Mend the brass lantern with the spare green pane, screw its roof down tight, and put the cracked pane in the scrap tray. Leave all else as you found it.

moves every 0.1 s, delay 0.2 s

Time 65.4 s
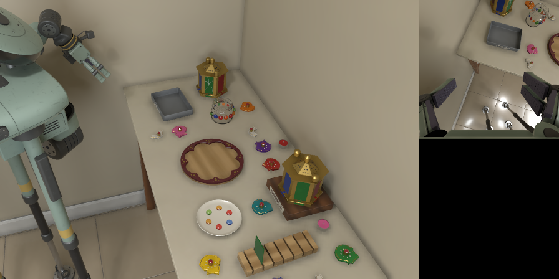C541 R402699569546586522557490419120e306705547

hold
R500498500
R500493500e500492500
R500485500e500485500
R500479500e500479500
R500475500e501476500
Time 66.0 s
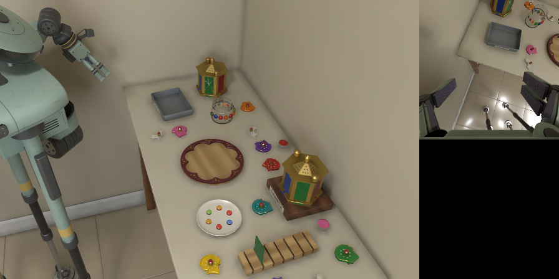C541 R402696569546586522557490419120e306701547

R500476500e501477500
R500481500e500481500
R500480500e500481500
R500482500e500483500
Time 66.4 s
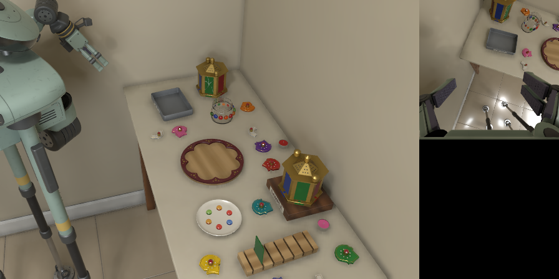C541 R402686569546586522557490419120e306692547

R500486500e500486500
R500486500e499486500
R500483500e500482500
R500481500e500481500
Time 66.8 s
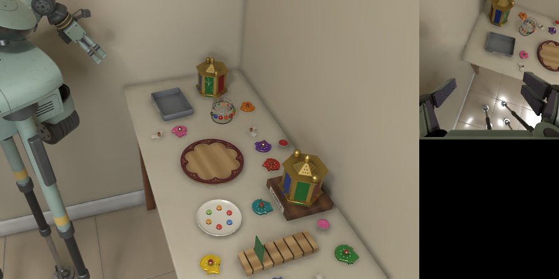C541 R402679569546586522557490419120e306685547

R500482500e500482500
R500483500e500483500
R500485500e499485500
R500490500e499489500
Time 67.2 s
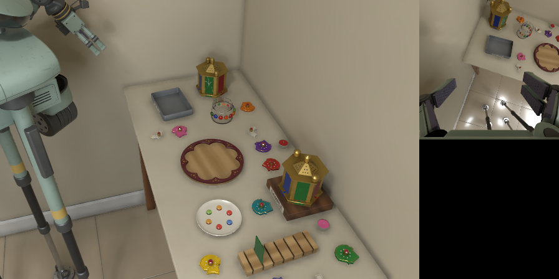C541 R402671569546586522557490419120e306677547

Re499494499
hold
hold
hold
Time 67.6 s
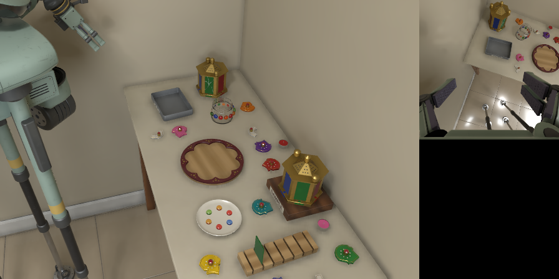C541 R402669569546586522558490419120e306674547

hold
R507501501503505502500
R515504501508511505491
R528507502514521509500
R540509503520530513482
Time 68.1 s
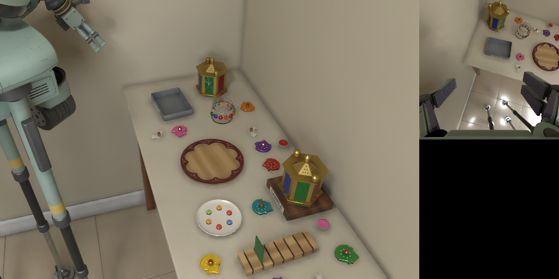C541 R405669570545587523551496414120e308673549

R548512504523536516500
R553514504524541518483
R555514504525543520500
R557513504525544522488
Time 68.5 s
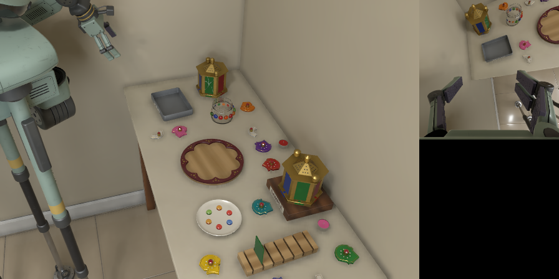C541 R425674571538588529499532405097e325666566

R556513504523542522500
R556513504522543523486
R556513505521543525500
R555513505520543526486
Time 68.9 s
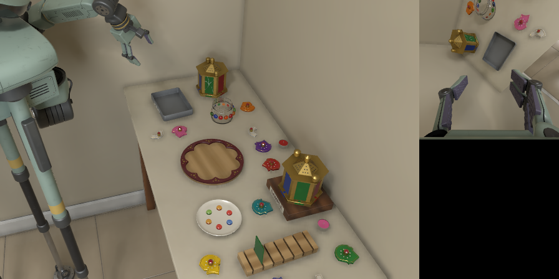C541 R449680573530588538432547444081e351656578

R555513504519543526500
R557514504518543527486
R556514505517542528500
R555513505517541529488e566504499
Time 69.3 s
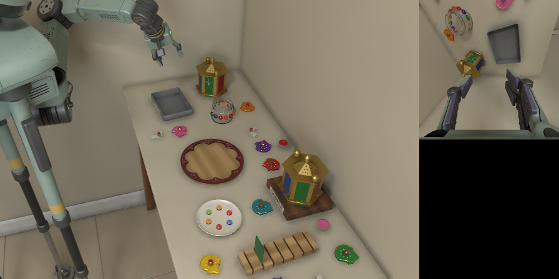C541 R473686574522586546402519510064e378648581

R550512504514538528500e561511497
R545512504511533526495e551505492
R533508503509524519500
R520504502506515511500
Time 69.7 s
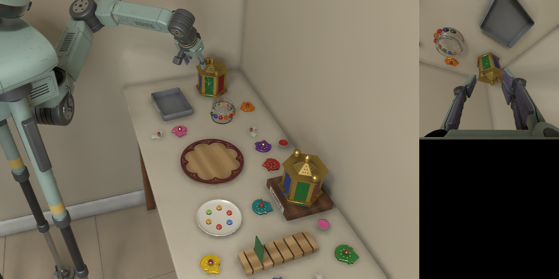C541 R495692576514583554425474560050e404649578

R509502502502508505500
hold
hold
hold
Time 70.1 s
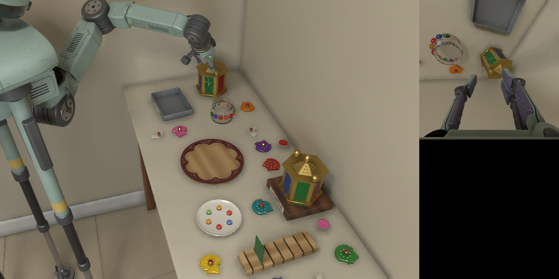C541 R501693576513582556438463569050e409649576

B504502500
B515506500
B529512500
B536515500
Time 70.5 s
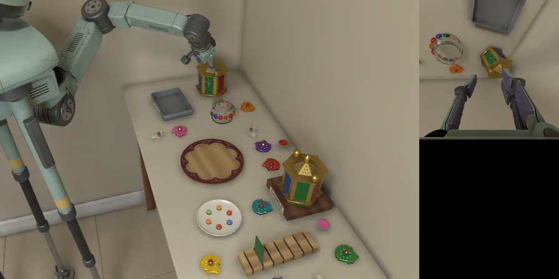C541 R501692578513582556438463569050e410649579

B532514500
B519508500
hold
hold
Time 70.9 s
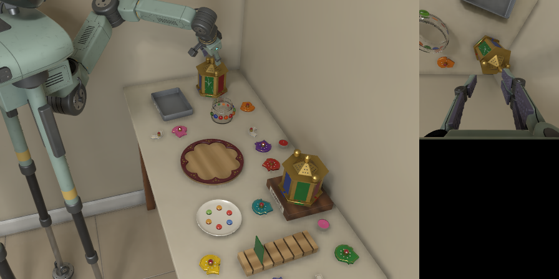C541 R507693592513582555437464569050e415649592

hold
hold
hold
hold
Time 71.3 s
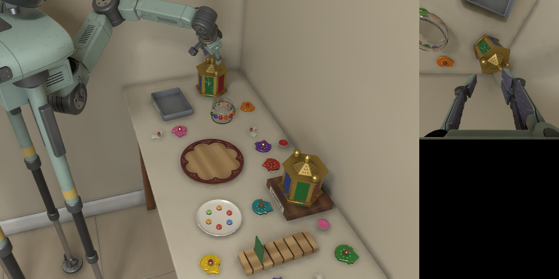C541 R507693591513582556437463569050e415649591

R500500500500500500497
R501502502497501501500
R502505505494502503495
R503509509488503505500
R504512512483505506495
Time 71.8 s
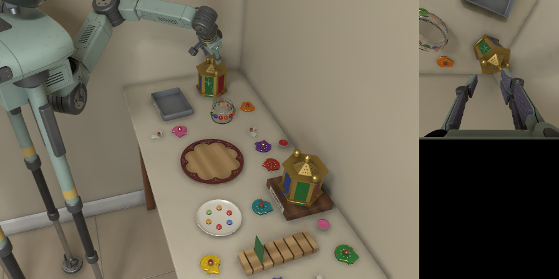C541 R507693592513584553439465571046e415650592

R505515515479506507500
R505516517477506507495
R506516516478506507500
R505514514480506506500
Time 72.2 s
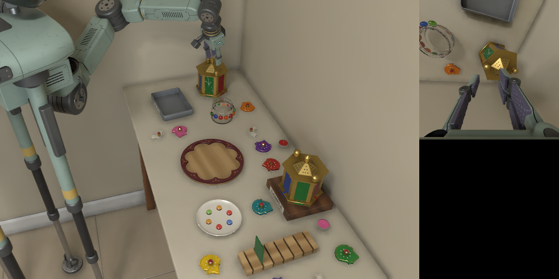C541 R509699597507596528447480582038e418659595

R503510509486505504500
R502506506491503502500
hold
R501500501499500500497
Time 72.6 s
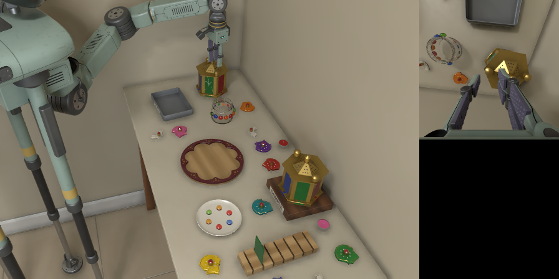C541 R511704603500600502455499589036e424665594

R500500500500500499497
R500500500501500500497
R500500500501500500500
hold
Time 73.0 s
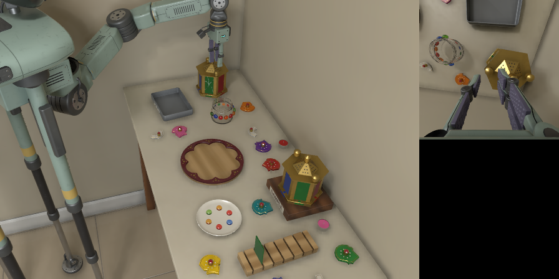C541 R511705603500600499455501589033e424665594

hold
R500505500
R500511500
R500519500500501500500
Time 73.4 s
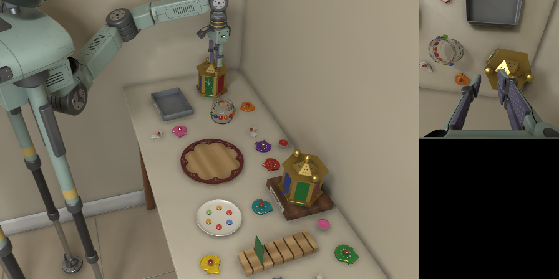C541 R511705603500600500455500589033e424666595

R500523500500502500500
R500520500
R500512500
R499506499
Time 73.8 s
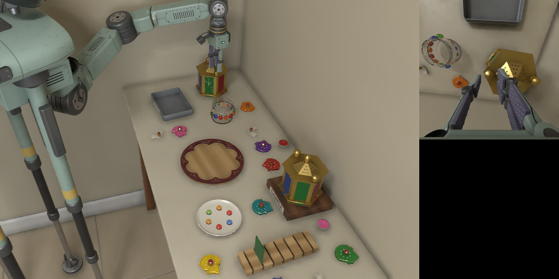C541 R511713603500600500457500590033e423670596

hold
hold
R501499500500500500477
hold
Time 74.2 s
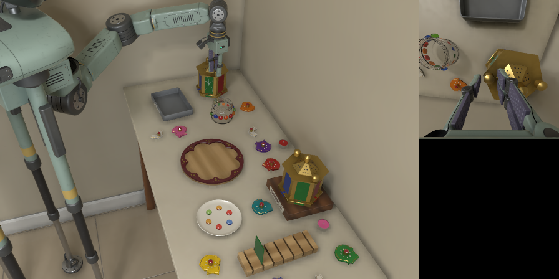C541 R511715603500600500457500590033e422671596

hold
hold
hold
hold
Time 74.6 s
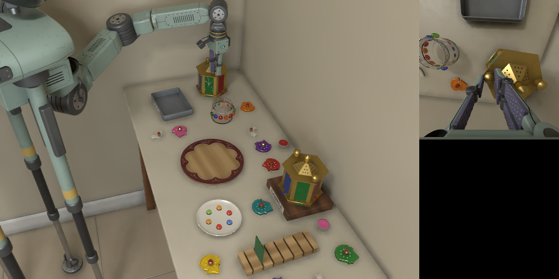C541 R511715603500600500457500590020e422671596

hold
hold
hold
hold
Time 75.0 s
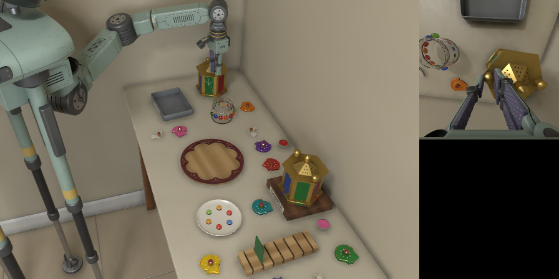C541 R511715603500600500457500590019e422671596

R500500500500475500500
R500500501500450500500
R500500501500440500500
R500500501500440500500
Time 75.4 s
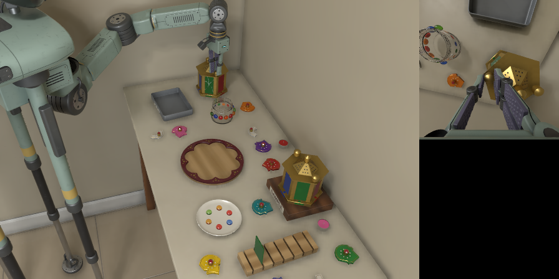C541 R511715603500600500428500569019e422670596

R500500501500440500500
R500500501500439500500
R500500500500440500500
R500500500500441500500
